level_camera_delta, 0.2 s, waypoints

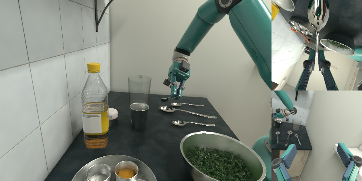R 752 41 755, -90 7 43, 38 -37 85, 96. L 148 207 561, -23 53 -82, 91 41 0, 7. Camera 1213, 1 33 94, 100 -3 0

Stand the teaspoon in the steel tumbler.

R500500500 L470480510480527501493
